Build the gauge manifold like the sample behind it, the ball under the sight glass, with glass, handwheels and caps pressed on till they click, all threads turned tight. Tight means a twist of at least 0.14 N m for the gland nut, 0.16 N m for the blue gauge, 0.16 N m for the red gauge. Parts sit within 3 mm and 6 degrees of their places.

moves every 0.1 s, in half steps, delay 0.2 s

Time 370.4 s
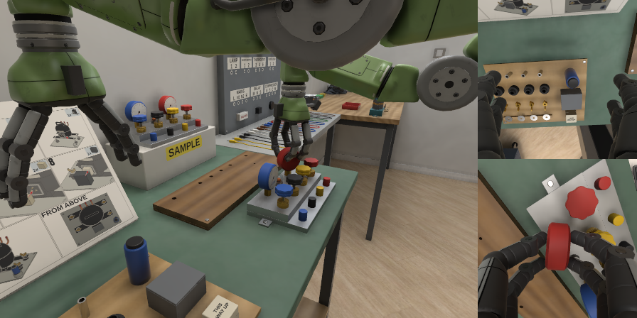C520 R535561423500600500548500413022t518482647i518521648m482517647r482478648e599512382 L446535336500600500560500580126t518574647i518426647m482426647r482574647e517490309

Rt500519490i500472486m500475487r500531485
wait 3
R502494498
hold
hold
R502494498502528500500
R502496498502558500500
R502496500500588500500
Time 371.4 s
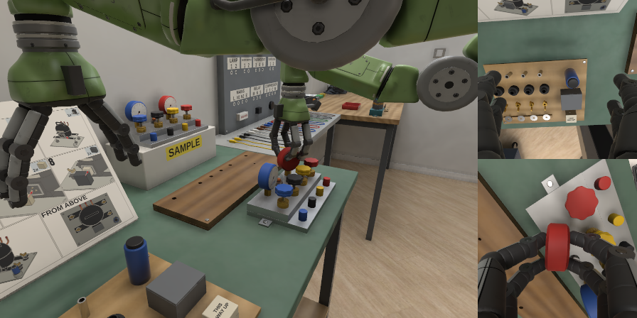C520 R535561423500600499548500412020t518483645i518519646m482516645r482480646e600512382 L446535336500600500560500580126t518574647i518426647m482426647r482574647e517490309

R502496500500606500500
R502496498500616500500
R502496498500618500500
R502496498498620500500
R504496498500618500500
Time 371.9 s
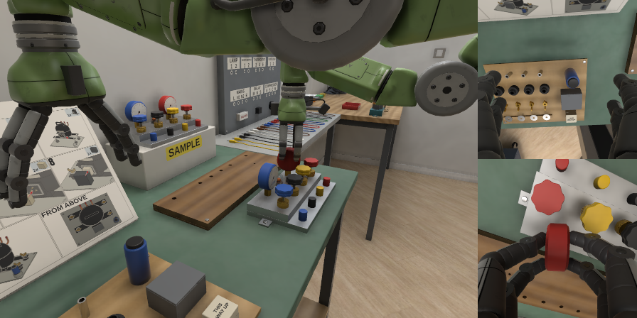C520 R535561423500600500475500403020t518483645i518519646m482516645r482480646e599514382 L446535336500600500560500580126t518574647i518426647m482426647r482574647e517490309

R504496498500618500500
R502496498500618500500
R502496498500620500500
R502496498500620500500
R502496498500618502500
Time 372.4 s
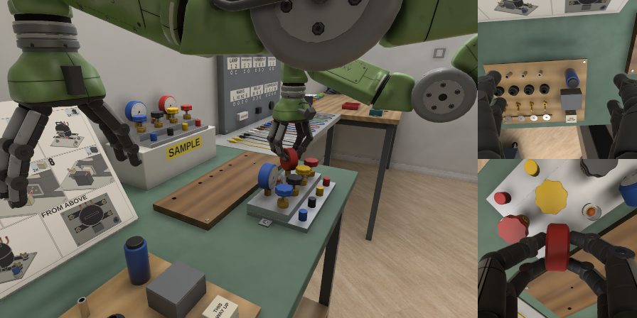C520 R535561423500600500404500473020t518483645i518519646m482516645r482480646e598517383 L446535336500600500560500580126t518574647i518426647m482426647r482574647e517490309

R502496498500618502500
R502496496500618500500
R502496498498616500500
R502496498498602502500t501518492r500528487
R502496498500580502500
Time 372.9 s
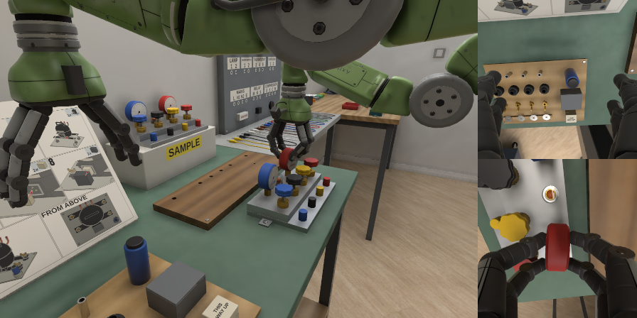C520 R535561423500600500429500570020t518483645i518519646m482517645r482481646e598520383 L447535336500600500560500580126t518574647i518426647m482426647r482574647e517490309

R502496498500544500500
R500496498500516500500
hold
hold
Rt500514494i500479491m500481492r500522491
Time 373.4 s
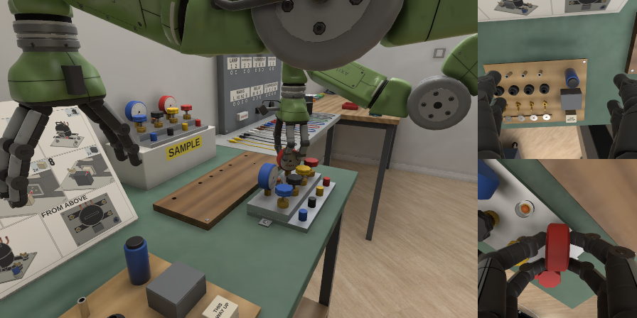C520 R535561423500600500478500598020t518483645i518519646m482516645r482480646e598521384 L447535336500600500560500580126t518574647i518426647m482426647r482574647e517490309

Rt500505499i500492498m500493498r500508498
Rt500499500i500501500m500501500r500499500
Rt500499500i500501500m500501500r500499500
R502498498t500498500i500501500m500501500r500499500
Ri500501500m500501500r500498500
Rt500494500i500505500m500506500r500495500
Rt500488500i500513500m500514500r500489500
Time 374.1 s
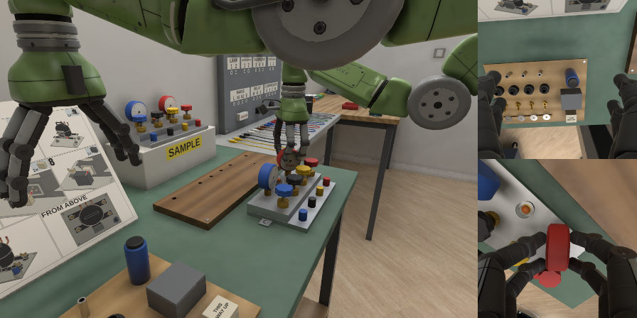C520 R535561423500600500478500598025t518480646i518522646m482519646r482478646e597521384 L447535336500600500560500580126t518574647i518426647m482426647r482574647e517490309

Rt500483501i500516500m500518501r500485500
Ri500512500
hold
Rt500497500r500497500
R502498498500496500500
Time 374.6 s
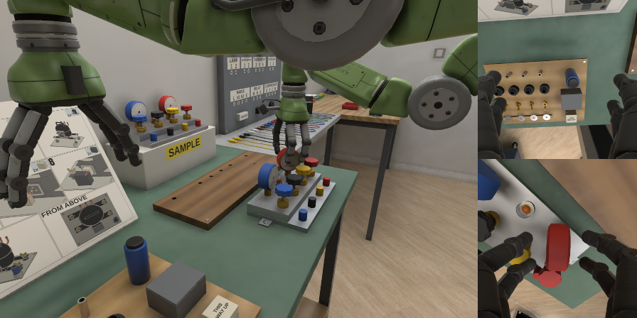C520 R535561423500600500478500598058t518463647i518537646m482537647r482463646e598521383 L447535336500600500560500580126t518574647i518426647m482426647r482574647e517490309

R502498498500472500500m500501500
R502496500500442500500
R502496500500412500500
R502498500500392500500
R502500498500382500500
